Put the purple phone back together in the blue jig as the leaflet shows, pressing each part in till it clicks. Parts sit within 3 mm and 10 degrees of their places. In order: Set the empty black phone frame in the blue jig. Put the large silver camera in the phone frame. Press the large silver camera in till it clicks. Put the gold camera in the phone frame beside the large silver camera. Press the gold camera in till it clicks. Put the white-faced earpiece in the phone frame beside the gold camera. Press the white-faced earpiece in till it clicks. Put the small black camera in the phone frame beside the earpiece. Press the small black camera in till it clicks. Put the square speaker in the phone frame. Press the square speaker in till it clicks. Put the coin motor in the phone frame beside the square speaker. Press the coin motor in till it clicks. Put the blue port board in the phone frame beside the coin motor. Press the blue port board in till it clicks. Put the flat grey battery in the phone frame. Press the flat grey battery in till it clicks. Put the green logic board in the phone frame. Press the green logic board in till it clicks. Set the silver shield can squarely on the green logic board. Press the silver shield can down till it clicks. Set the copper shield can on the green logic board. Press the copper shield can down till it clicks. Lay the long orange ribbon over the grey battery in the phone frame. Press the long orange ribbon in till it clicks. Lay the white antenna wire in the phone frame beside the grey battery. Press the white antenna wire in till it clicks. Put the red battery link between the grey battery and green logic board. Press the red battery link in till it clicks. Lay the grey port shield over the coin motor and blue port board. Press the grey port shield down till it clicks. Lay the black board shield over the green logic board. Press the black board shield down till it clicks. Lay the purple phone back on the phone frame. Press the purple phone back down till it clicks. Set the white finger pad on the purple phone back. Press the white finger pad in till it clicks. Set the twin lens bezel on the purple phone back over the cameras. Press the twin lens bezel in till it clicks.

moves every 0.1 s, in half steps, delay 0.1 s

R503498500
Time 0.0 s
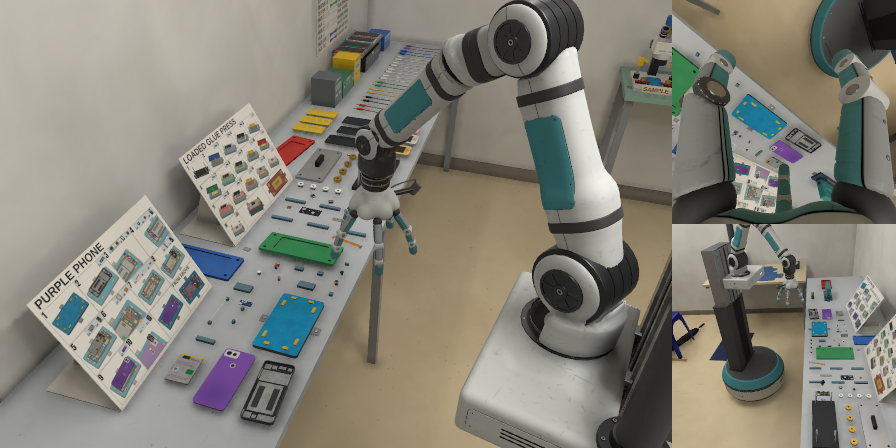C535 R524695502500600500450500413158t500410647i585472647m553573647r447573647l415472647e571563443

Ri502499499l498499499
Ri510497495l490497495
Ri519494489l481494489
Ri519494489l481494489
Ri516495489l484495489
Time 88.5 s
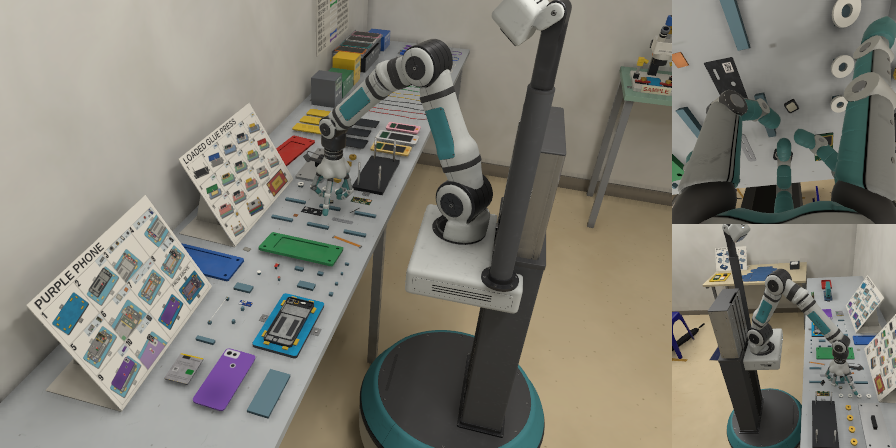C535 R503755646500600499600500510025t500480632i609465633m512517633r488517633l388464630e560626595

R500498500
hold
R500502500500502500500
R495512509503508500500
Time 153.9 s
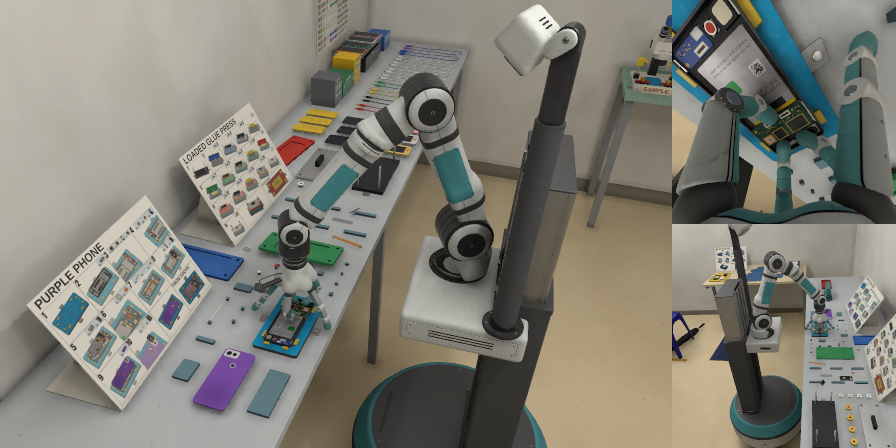C535 R480758517500600500532500595032t500475633i600468640m514519633r486519632l407470643e551622526

hold
R501498501t500505496r499497499
hold
Rt500503498i501500499m501498500r499498500
Rt500501500i501500500m500499500r500499500
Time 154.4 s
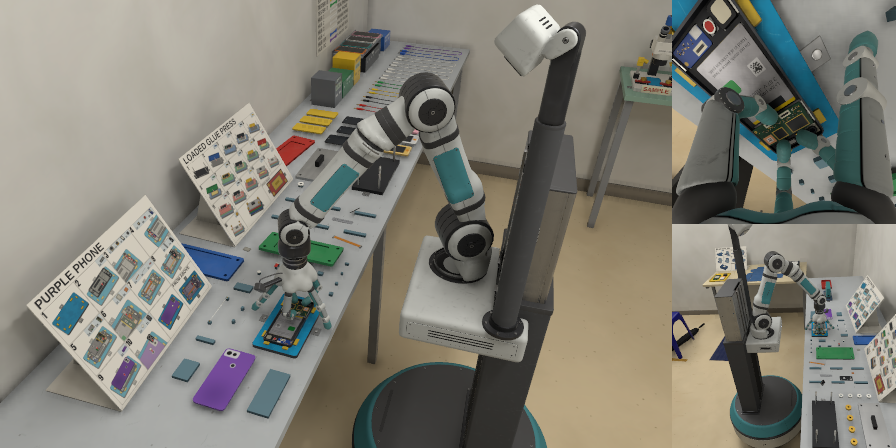C535 R480758517500600500532500595032t500475633i600468640m514519633r486519632l407470643e551622526

Rt500499501m500501500r500501500
Rt500499500r500501499
Rt500498500m501502500r499501500
Rt500496500i505498496m503504500r497504500l492497495
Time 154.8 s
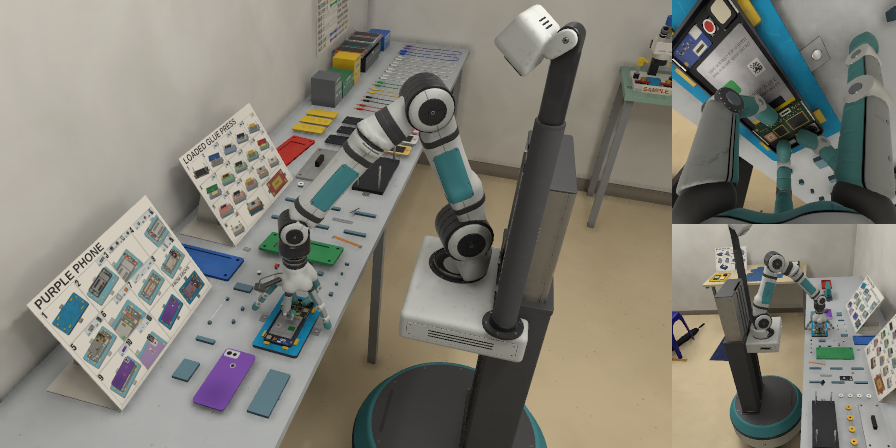C535 R480758517500600500532500595033t500474634i600468640m514519633r486519632l407470643e551622526

Rt500496499i508497493m504505500r496505500l487496492
Ri509497492r497504500l487496491
Ri508497493l488496491
Ri506498495l492497493
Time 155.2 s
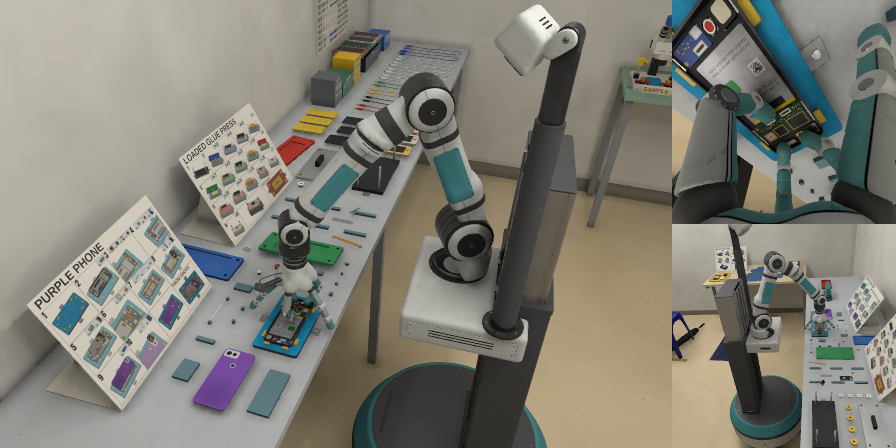C535 R480758517500600500532500595042t500470633i607466634m517523633r483523632l396466637e551622526

Rl494498495
hold
Rl498500498
Rl499500499
R501496501
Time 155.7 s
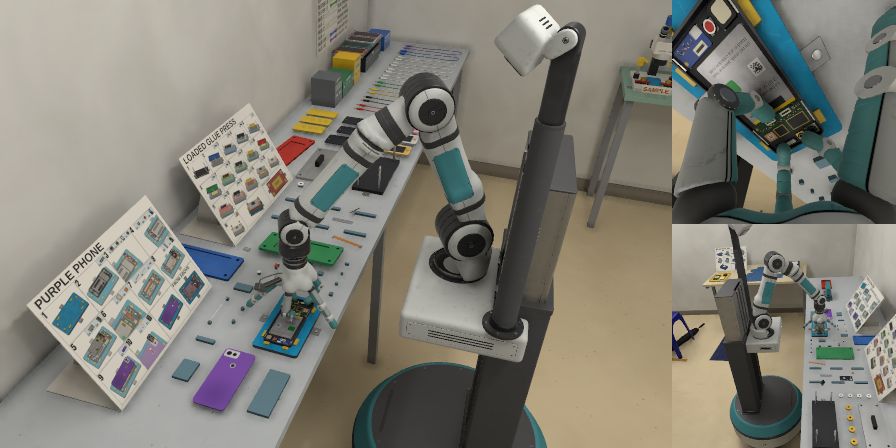C535 R480758517500600500532500595044t500470632i613464629m518524633r482524632l388464630e551622526

R501492501
R501486501
R503484500
R503486500
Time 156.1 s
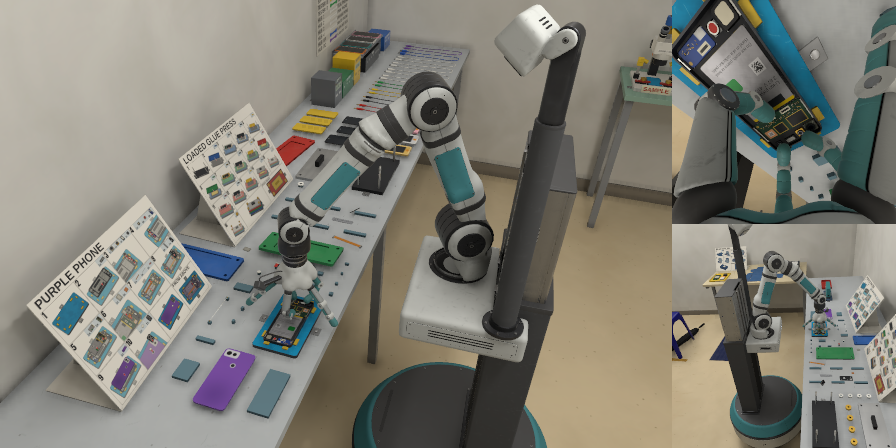C535 R480756517500600500532500595044t500470632i613464629m518524633r482524632l387463629e552622526

R501492501
hold
hold
hold
R503490506
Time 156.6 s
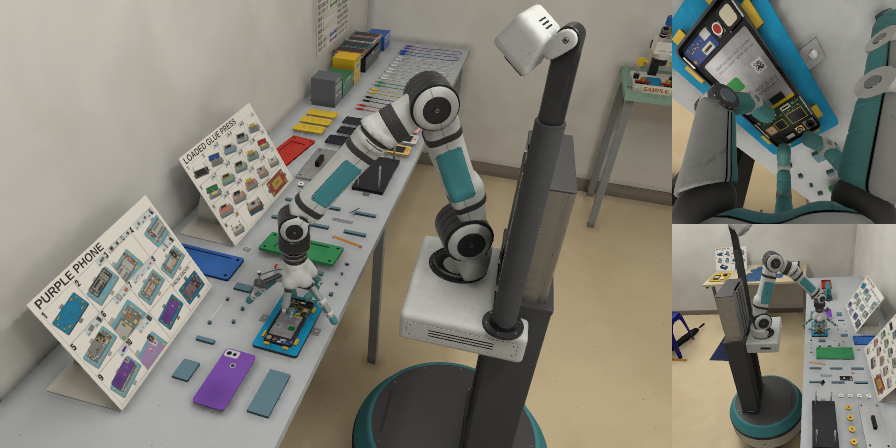C535 R480755517500600500532500595044t500470632i613464629m518524633r482524632l387463629e553621526

R506482511
R510492522
R511512529503500500500
R510524525
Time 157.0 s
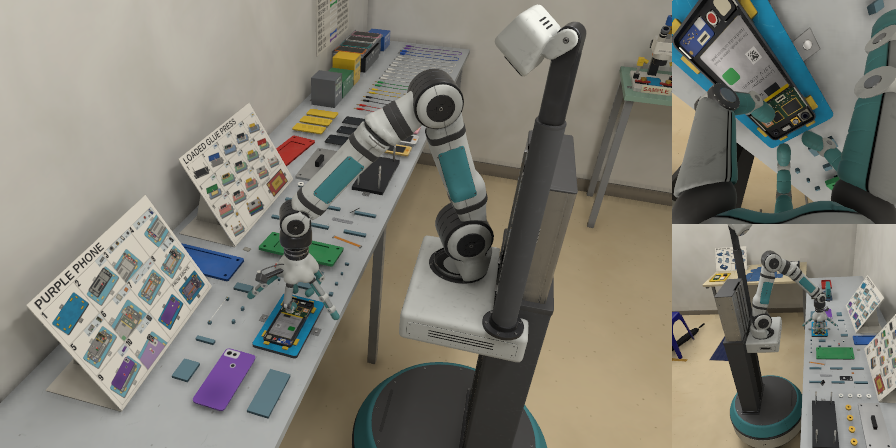C535 R481753520500600500532500595044t500470632i613464629m518524633r482524632l387463629e555621527

R506528517501500499500
R503528508
R503528503
R503528500
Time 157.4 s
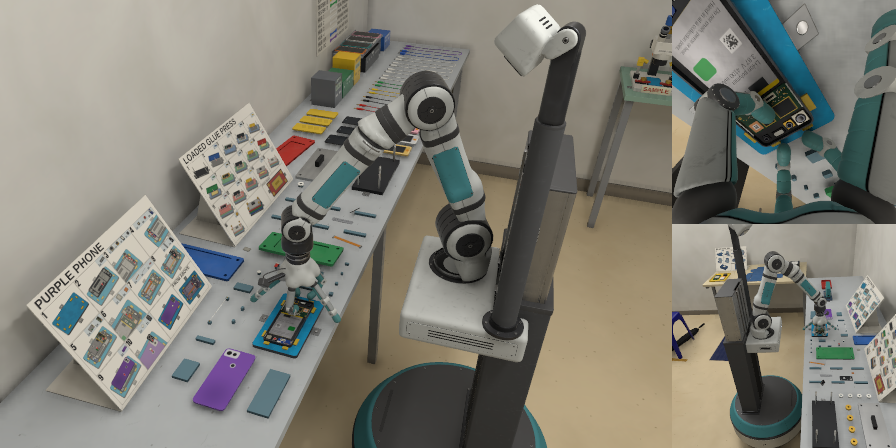C535 R482759523501600501532499595044t500471630i613464629m518525632r482524632l387463629e551622528

R503532503t500499503r500500501
R503530503t500498505m500499500
R503524503t500498507m500498501
R503500503
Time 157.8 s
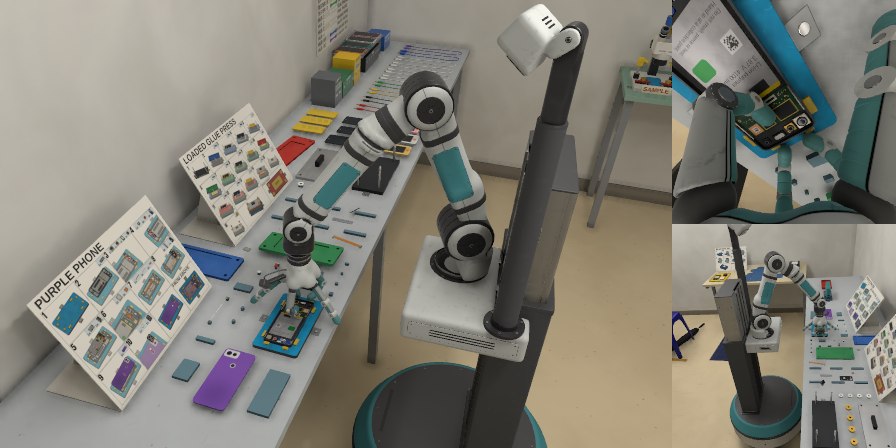C535 R482760523499600500532500595045t500471628i613464629m518526632r482526632l387463629e550622528

R503476503t500497508r500498502
R503476503t500496506m500497500
Rt500499501m500499500r500499500
Rt500501498
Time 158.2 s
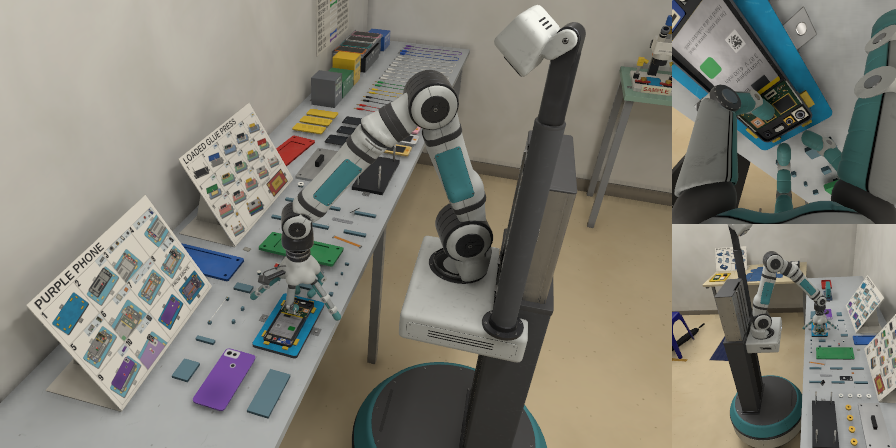C535 R482757523501600501532499595045t500468636i613464629m518524633r482524634l387463629e553621528

Rt500502497m500501500r500500499
R501494501t500506498m498499500r502498500
R499476510500502500500t500508499m496496500r503496500
R494456522500506500500t500507499
R484446545499512501500t500506500m497496500r503495500
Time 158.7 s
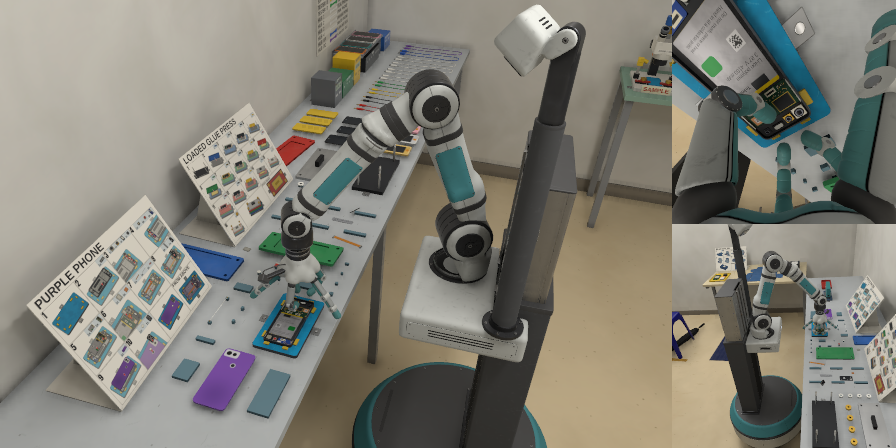C535 R482755524501600501533498594039t500474633i613464629m516523633r484522633l387463629e554621528

R471448571499520501500t500501500r502498500
R461464597499528501500t500503498i499500501m498497498r502497498l501500501
R453484614500534500500t500501500i500500499m499499500r501499500l499500500
R450496620500536500500t500502499i499500500m499498499r502498499l500500501
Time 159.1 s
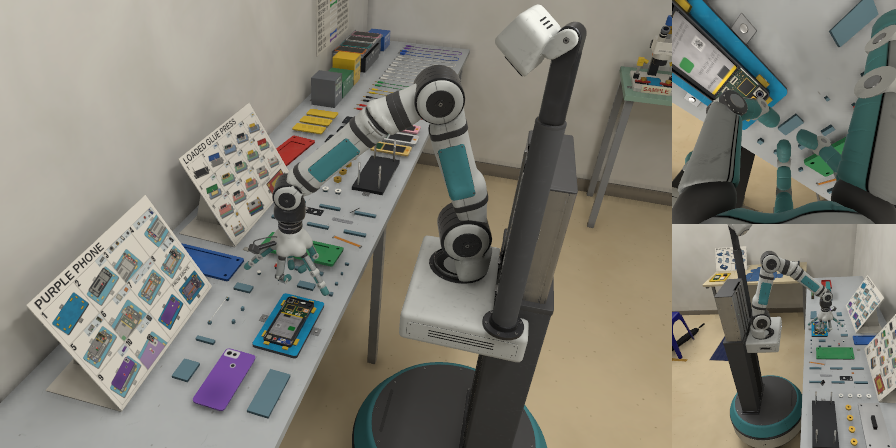C535 R476745538500600500546500589029t500479633i613464629m514519633r486519633l387463629e556620532

R452500618500534500500t500506496i496501503m496495496r504495496l504501503
R457504607501530501500t500500501i501500499m500499500r501499500l501500500
R466512588501526501500t500499501i501500500m500500501l499500499
R477522558501518501500
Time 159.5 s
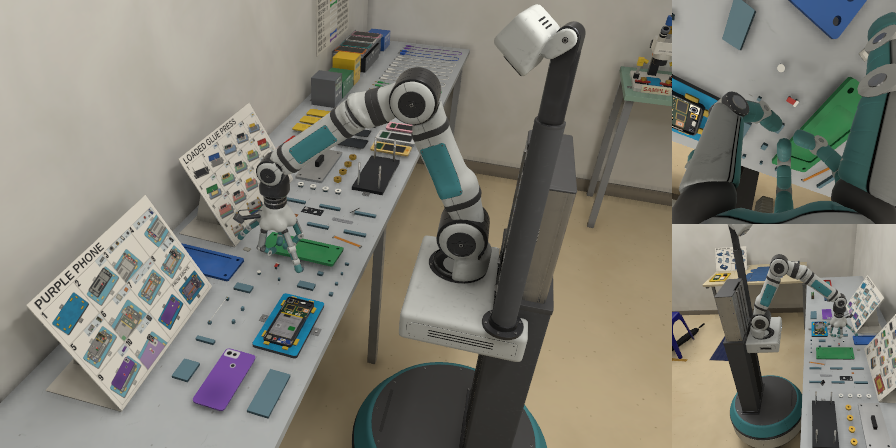C535 R465745563500600499567500574020t500483630i610464631m511515630r489515630l390464631e546625540

R489526530t500498501i501499499
R496518510503502500500
hold
hold
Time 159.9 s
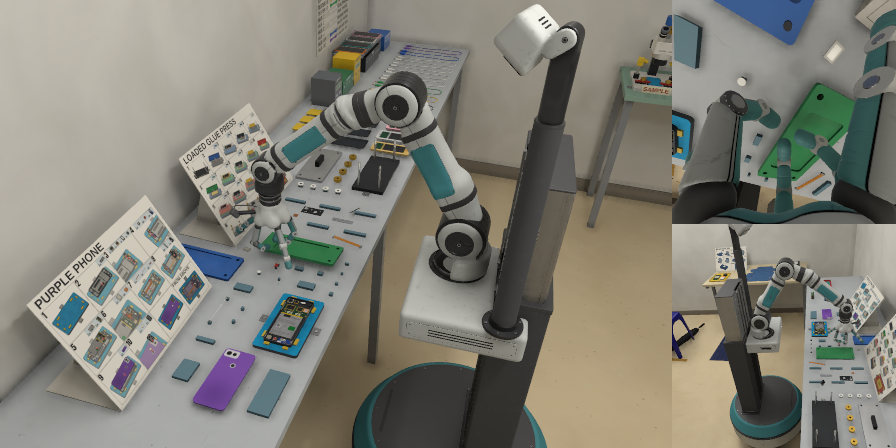C535 R461749571501600500573500568025t500480633i612463630m512517632r488516632l387464629e540628544

hold
R514506497492500490500
R525514493486500479500
R524528495485500475500
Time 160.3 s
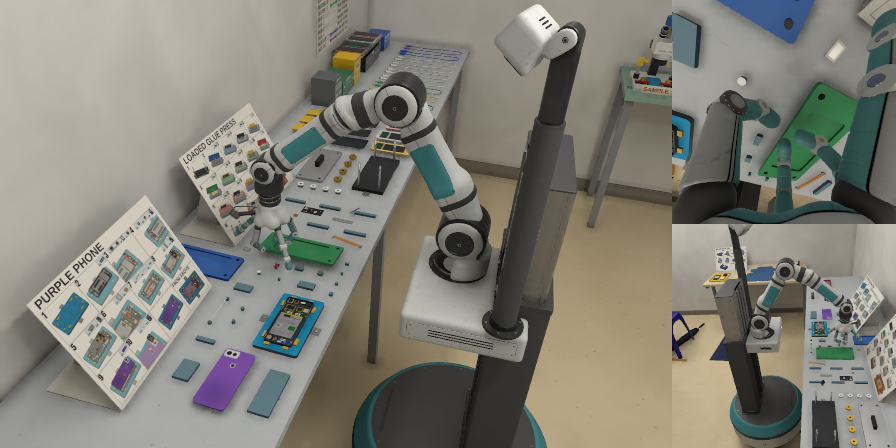C535 R462750571503600498573499568025t500479633i613463629m512517632r488517632l387464629e539629545

R517534496486500477500
R510528498492500485500
R506514500497500494500
Ri500501501
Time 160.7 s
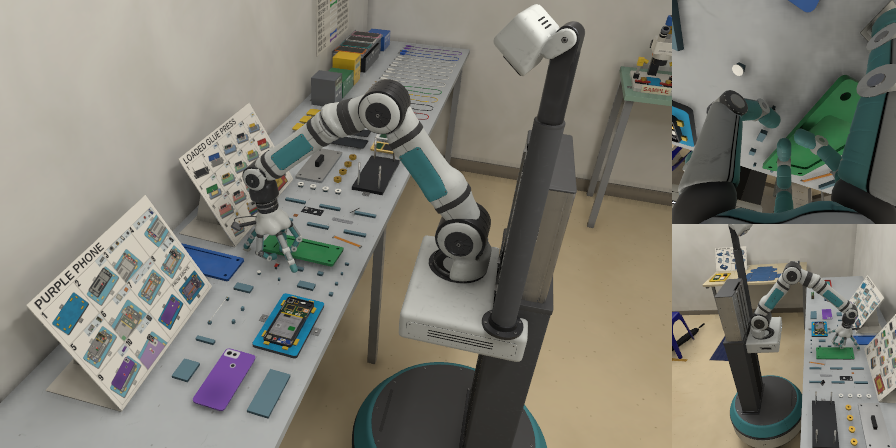C535 R466756570519598489573493568025t500479633i613463629m512517632r488517632l387464629e531634548

R503502500
hold
hold
R504500487499504499500
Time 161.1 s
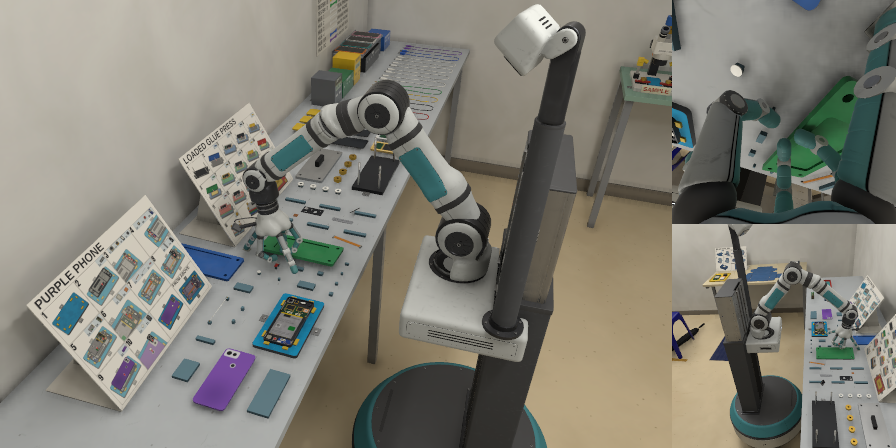C535 R466757569519598489573493568025t500479633i614463628m512517632r488517632l387464629e531635548

R506500473499510499500i499500501
R509500457500516497500i499500501
R510500447500520497500
R511500440499520499500i499500501
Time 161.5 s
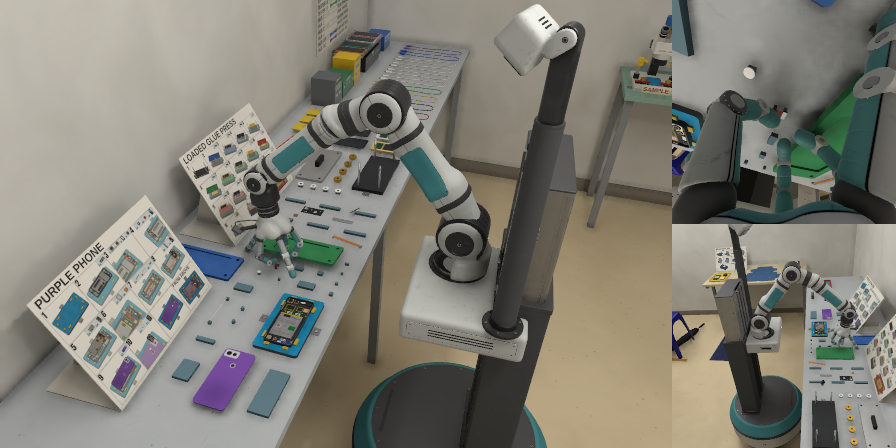C535 R467757564518598488577493563025t500479633i615463627m512517632r488517632l387464629e532633546

R511498440499520499500
R509498443499520499500
R506500446497520500500i498500502
R506500457497516500500
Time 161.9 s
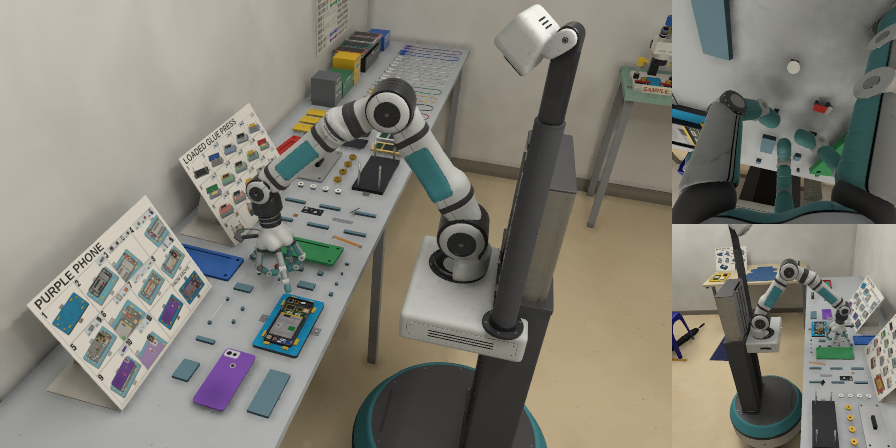C535 R469757551517598486586493551025t500479633i615463627m512517632r488517632l387464629e535631541

R506498470499512499500i497500502
R504498484
Ri496501503
Ri495502504
